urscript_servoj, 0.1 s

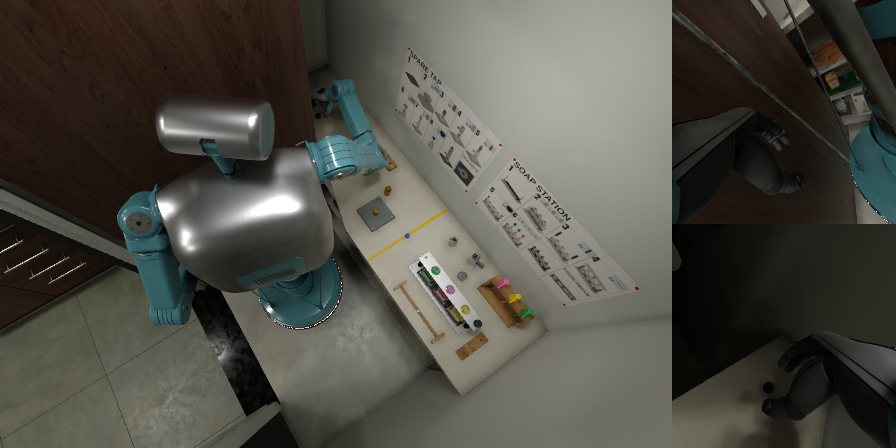R joints 17 31 -6 89 50 -65 -27, 493 -322 976, 3 2 -100, 87 49 4, 53, tips 15 13 124, 24 80 125, 7 81 125. L joints -42 14 -9 105 40 -29 -53, 144 173 795, 3 -3 -100, -76 65 -4, 45, tips 15 -17 124, 24 -76 125, 7 -77 125. Torso joints 481. Base. Camera -419 -114 2169, 33 -9 -94, -31 -95 -2
servoj([0.2897, 0.5498, -0.1031, 1.5463, 0.8674, -1.1368, -0.4712]) # right
rq_move(115) # right
set_thumb([0.015, 0.013, 0.124]) # right
set_index([0.024, 0.080, 0.125]) # right
set_middle([0.007, 0.081, 0.125]) # right
servoj([-0.7291, 0.2524, -0.1596, 1.8368, 0.7061, -0.5049, -0.9315]) # left
rq_move(137) # left
set_thumb([0.015, -0.017, 0.124]) # left
set_index([0.024, -0.076, 0.125]) # left
set_middle([0.007, -0.077, 0.125]) # left
set_torso([0.481])
set_base([0.000, 0.000, 0.0000])

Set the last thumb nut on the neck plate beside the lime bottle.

servoj([0.4069, 0.4808, -0.1539, 1.2978, 0.8502, -1.0366, -0.5611]) # right
rq_move(109) # right
set_thumb([0.015, 0.012, 0.124]) # right
set_index([0.024, 0.082, 0.125]) # right
set_middle([0.007, 0.082, 0.125]) # right
rq_move(135) # left
set_index([0.024, -0.077, 0.125]) # left
set_base([0.000, 0.000, -0.0002])
